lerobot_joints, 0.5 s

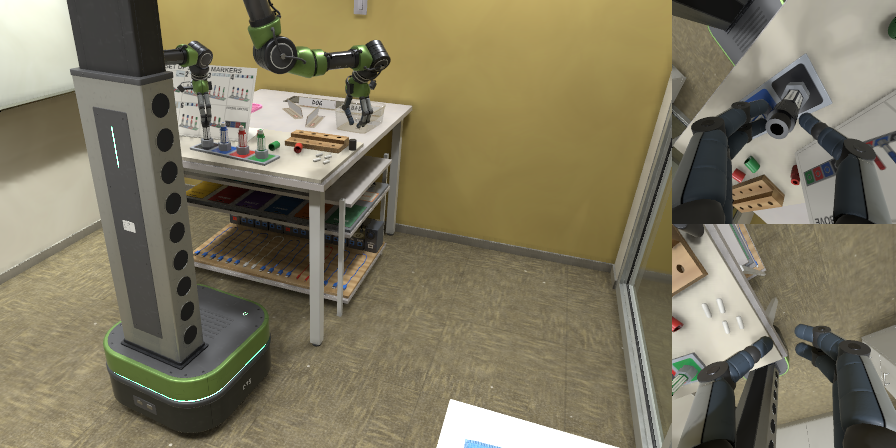R joints 33 12 79 38 -103 76, 483 -404 937, 0 0 -100, -25 -97 0, 24, tips 0 -21 145, 12 20 147, -12 20 147. L joints -7 -9 96 -22 -73 -120, 407 192 883, -16 -20 -97, 63 74 -25, 33, tips 0 25 145, 12 -26 147, -12 -25 147. Torso joints 807. Base. Camera -1124 -1146 1437, 80 40 -45, 46 -89 2
{"right_j1.pos": 33.1, "right_j2.pos": 12.1, "right_j3.pos": 79.4, "right_j4.pos": 38.4, "right_j5.pos": -103.0, "right_j6.pos": 76.4, "right_grip.pos": 19, "right_thumb_x.pos": 0.0, "right_thumb_y.pos": -20.8, "right_thumb_z.pos": 145.2, "right_index_x.pos": 11.5, "right_index_y.pos": 20.1, "right_index_z.pos": 146.8, "right_middle_x.pos": -11.5, "right_middle_y.pos": 19.8, "right_middle_z.pos": 146.9, "left_j1.pos": -6.6, "left_j2.pos": -8.9, "left_j3.pos": 96.0, "left_j4.pos": -21.7, "left_j5.pos": -73.2, "left_j6.pos": -119.9, "left_grip.pos": 26, "left_thumb_x.pos": 0.0, "left_thumb_y.pos": 25.3, "left_thumb_z.pos": 145.1, "left_index_x.pos": 11.5, "left_index_y.pos": -25.5, "left_index_z.pos": 147.1, "left_middle_x.pos": -11.5, "left_middle_y.pos": -24.6, "left_middle_z.pos": 146.6, "t1.pos": 807.5, "forward.pos": 0.0, "left.pos": 0.0, "turn_left.pos": 0.0}

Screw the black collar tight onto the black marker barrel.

{"right_j1.pos": 33.1, "right_j2.pos": 12.0, "right_j3.pos": 79.5, "right_j4.pos": 38.4, "right_j5.pos": -102.9, "right_j6.pos": 76.4, "right_grip.pos": 19, "right_thumb_x.pos": 0.0, "right_thumb_y.pos": -21.1, "right_thumb_z.pos": 145.3, "right_index_x.pos": 11.5, "right_index_y.pos": 19.9, "right_index_z.pos": 146.1, "right_middle_x.pos": -11.5, "right_middle_y.pos": 19.7, "right_middle_z.pos": 146.9, "left_j1.pos": -7.1, "left_j2.pos": -7.0, "left_j3.pos": 94.1, "left_j4.pos": -21.4, "left_j5.pos": -102.0, "left_j6.pos": -56.5, "left_grip.pos": 27, "left_thumb_x.pos": 0.0, "left_thumb_y.pos": 26.3, "left_thumb_z.pos": 145.0, "left_index_x.pos": 11.5, "left_index_y.pos": -25.7, "left_index_z.pos": 147.0, "left_middle_x.pos": -11.5, "left_middle_y.pos": -24.7, "left_middle_z.pos": 146.6, "t1.pos": 807.5, "forward.pos": 0.0, "left.pos": 0.1, "turn_left.pos": 0.0}
